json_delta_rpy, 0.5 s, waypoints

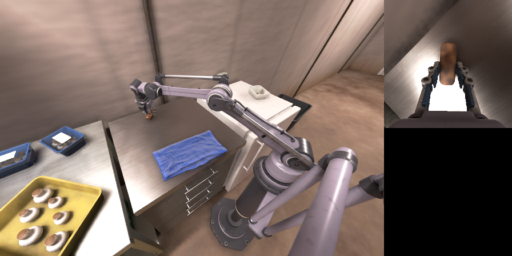R 702 160 39, 29 -23 -93, -79 -60 -10, 37. Camera 59 422 521, 52 -51 -69, -70 -72 0

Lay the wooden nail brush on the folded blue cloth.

{"arm": {"position": {"x": -48.9, "y": 1.0, "z": 51.7}, "rotation": {"roll": -0.8, "pitch": 0.8, "yaw": 0.0}, "grip": 0.25}}
